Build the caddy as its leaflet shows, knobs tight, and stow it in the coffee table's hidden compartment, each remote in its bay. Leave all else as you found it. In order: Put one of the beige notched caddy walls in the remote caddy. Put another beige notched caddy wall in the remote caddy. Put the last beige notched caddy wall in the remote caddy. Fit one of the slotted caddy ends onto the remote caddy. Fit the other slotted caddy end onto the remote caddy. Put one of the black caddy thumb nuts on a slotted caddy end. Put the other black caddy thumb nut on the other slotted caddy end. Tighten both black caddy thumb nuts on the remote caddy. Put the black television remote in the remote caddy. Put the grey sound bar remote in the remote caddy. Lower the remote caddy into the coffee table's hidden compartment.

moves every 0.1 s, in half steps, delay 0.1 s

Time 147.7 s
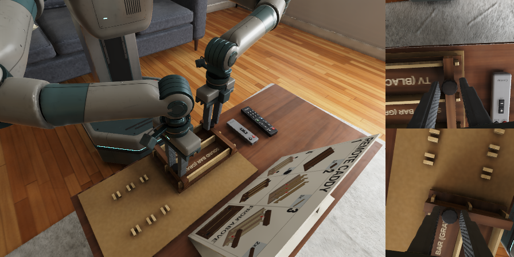C546 R490633336500600500429500570035e405560329 L518632382500600500569500572035e566549450

R500498500498366500500e504478496 L498498502500366500500
R500498502500356500500 L500500502500356500500
R500496502500352500500 L500498502500352498500
R500496502500352500500 L500498500500352500500
R498498500500352500500 L500498500500352500500
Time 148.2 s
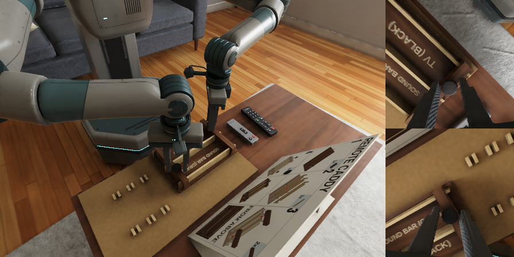C546 R490633336500600500402499479035e406556328 L517632382500600500478500598035e566553451

R500498500500352500500 L500498500498352500500e498520504
R500498500500352500500 L500498502498350500500
R500498502500352500500 L500500502500350500500
R500498502500350500500 L500500502500350500500
R500498502500350500500 L500498500500352500500
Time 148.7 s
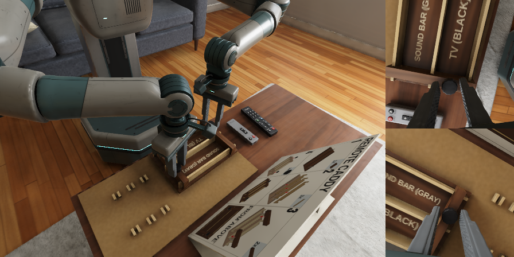C546 R490633336500600499465499406035e406553328 L518632382500600500406500534035e566557452

R498498500500350500500 L498498502500352500500
R498498500500352500500 L498498500500352500500e494522500
R498496500502352500500 L500498500500350500500
R500498502502352500500 L500500502500350500500
R500498502502352500500 L500498502500350500500
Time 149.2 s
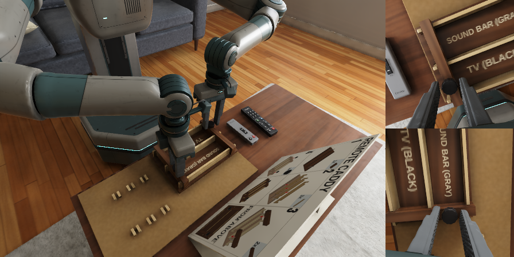C546 R490632336500600500560500420035e406551328 L518632382500600500421500439035e565561453

R500498502500350500500e506488500 L500498502500352500500
R500498502500350500500 L500498502500352500500
R498498502500350500500 L498498500500352500500
R498498502500352500500 L498498500500352500500e490528500
R498498500500376500500 L498498500500374500500
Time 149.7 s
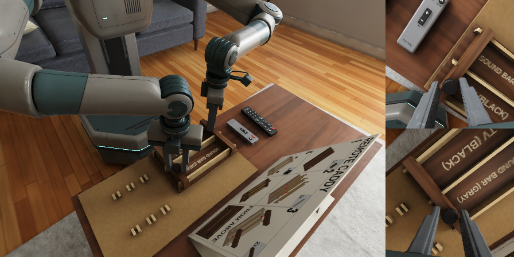C546 R490633336500600501600500507035e407549327 L517632382499600500508500400035e563567454

R500498500500418500500 L500498500500418500500
R500498500500458500500 L500500502500458500500
hold
R500498502500496500464 L500498502500496500465
hold
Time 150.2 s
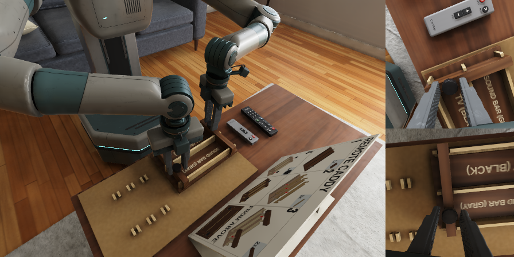C546 R490633336500600501591500542026e407548327 L518632382500600500543500410035e563569454

hold
hold
R498498502500524500500 L498498500500524500500
R500498502500566500500 L498498500500566498500
R500498502500608500500 L498498500500608498500
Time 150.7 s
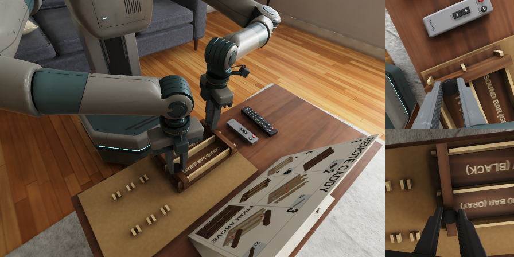C546 R490633336500600501593500537026e407548327 L518632382500600500538500408027e563569454

R500498502500634500500e498504500 L498498500500634498500
R500498502500644500500 L498498502500644500500
R500498502500648500500 L498498502500646500500
R500498502500648500500 L498498502500648500500
R500498502500648500500 L498498502500648500500
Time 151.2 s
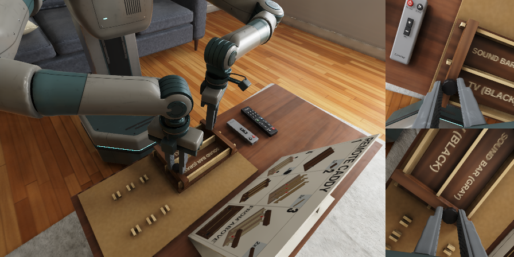C546 R490633336500600501587500451026e406549327 L518632382500600500453500412026e564564453

R500498502500648500500 L498498502500650500500e504468492
R500498502500650500500 L498498502500650500500
R500498502500650500500 L498498502500650498500
R500498500500650500500 L500498502500648498500
R500498500500648500500 L500498502500648498500
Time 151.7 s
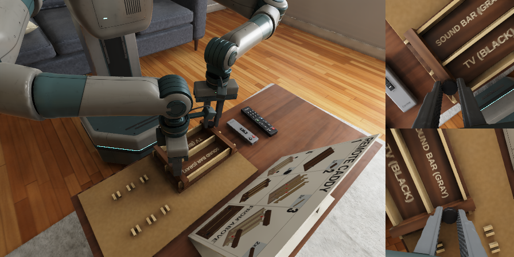C546 R490633336501600500496500400026e406552328 L517632382500600499400500502027e565558452

R500498500500648500500 L500498502502648498500
R500498500500650500500 L500498502500650498500
R500498500500650500500 L500498502500650498500
R500498500500650500500e504514504 L500498502500650498500
R500498500500648500500 L500498502500648498500
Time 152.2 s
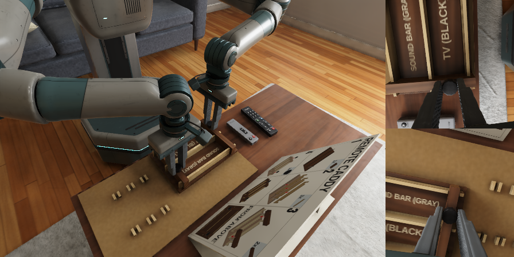C546 R490633336500600499414500449026e405555328 L517632382499600500448500585026e566554451

R498498500500648500500 L500498502500648498500
R498498500500650500500 L500498502500648498500
R498498500500650500500 L500498500500650498500
R498498500500650500500 L500498500500650500500
R498498500500626500500 L500498500500626500500
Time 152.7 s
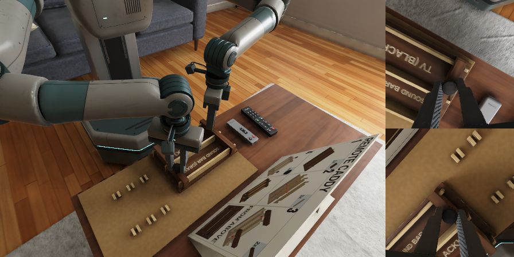C546 R490633336500600500411500545026e406559329 L517632382500600500544500590026e566550451

R498498500500582500500 L500498500500582500500e500488496
Re502500500
hold
hold
R500498502500502500500
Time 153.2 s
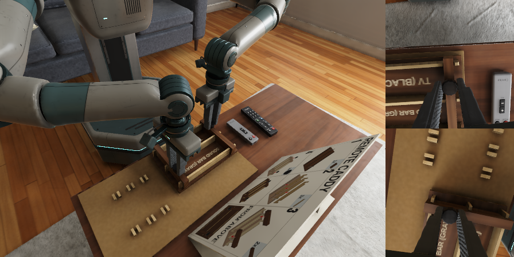C546 R490633336499600500432500574026e406559329 L517632382500600500573500569026e566548450

hold
hold
hold
R498498500500500500510 L500498500500502500510
L500498500500502500509
hold
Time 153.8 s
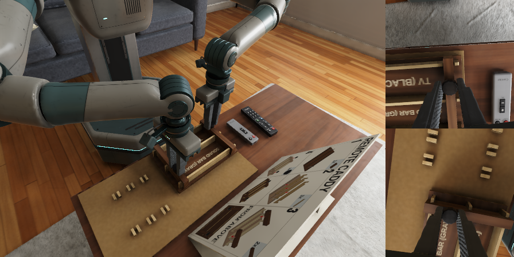C546 R490633336499600500433500574036e406559329 L518632382500600500573500568037e566548450

R500498502
R500498502500476500500 L498498502500476500500
R500498502500432500500 L498498502500432500500
R500498502500392500500 L498498502500392500500
R500498502500366500500 L500498502500366500500
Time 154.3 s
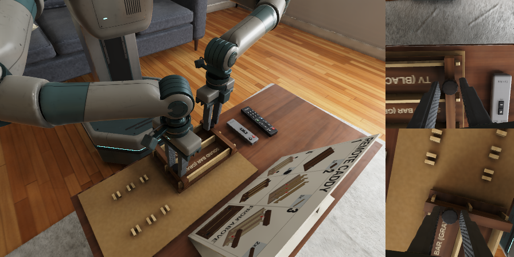C546 R490633336499600500425499567036e406559329 L517632382500600500565500576035e566549450

R500498502500356500500 L500498502500356498500
R500498500500352498500 L500498502500352498500e498516502
R500496500500352498500 L500498500498352500500
R498498500500352500500 L500498500498352500500
R500498500500352500500 L500500502498352500500
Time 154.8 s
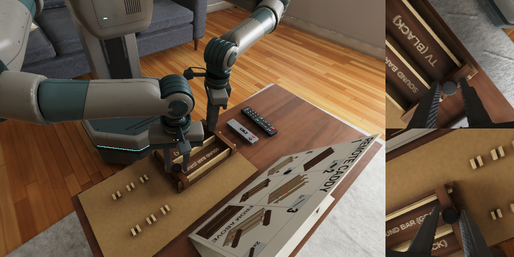C546 R490633336500600500402500479036e406556328 L517632382500600500478500598035e566552451

R500498500500350500500 L500498500500350500500
R500498500500350500500 L500500502500350500500
R498498502500350500500 L500498500500350500500e496520500
R498498502500352500500 L498498500500352500500
R498498502500352500500e502484498 L500498502500352500500
